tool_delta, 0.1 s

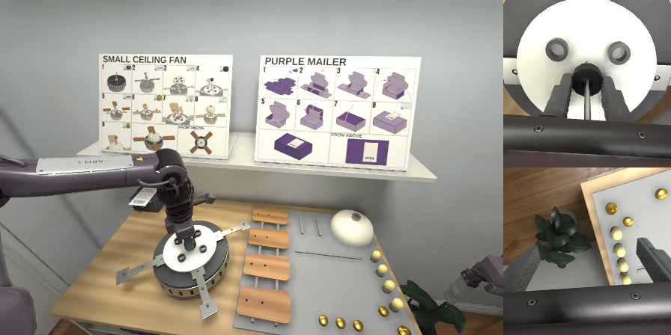R 461 437 157, 0 100 0, -95 0 32, 110. L -197 534 370, -1 100 -1, 43 0 -90, 33. Base. Head 19 34. Camera 1492, 0 56 83, 100 0 0

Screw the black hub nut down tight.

R500500500 L502500500501501526495 B500500500
